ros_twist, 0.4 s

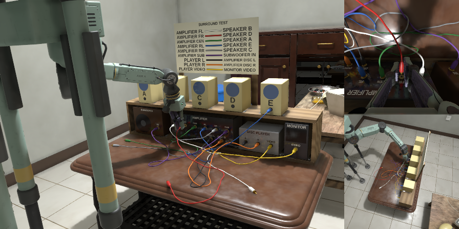R 848 34 106, 25 -4 -97, 12 99 -1, 10. Base. Camera -380 -588 562, 85 45 -28, 45 -89 -8

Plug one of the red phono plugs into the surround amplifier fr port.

twist: {linear: {x: 0.021, y: -0.001, z: 0.000}, angular: {x: 0.00, y: 0.00, z: 0.00}}
gripper: {position: 0.000}
cmd_vel: {linear: {x: 0.000, y: 0.000}, angular: {z: 0.000}}
